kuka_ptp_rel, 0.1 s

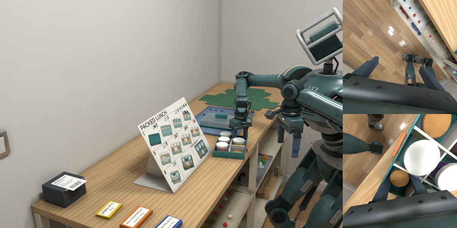R joints 81 52 -94 126 -102 85 -37, 353 -180 23, 1 -1 -100, 93 37 1, 54. L joints 112 77 -87 122 -72 107 -132, 336 328 220, 0 0 -100, 0 -100 0, 110. Torso joints 383. Base. Camera 841 1389 751, -8 -94 -34, -99 10 -3

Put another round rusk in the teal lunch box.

R: PTP_REL {A1 0.72, A2 0.13, A3 0.66, A4 0.31, A5 1.06, A6 0.75, A7 0.02}
R: GRIP(54.0)
L: PTP_REL {A1 0.01, A2 0.06, A3 0.01, A4 0.03, A5 0.00, A6 0.00, A7 -0.03}
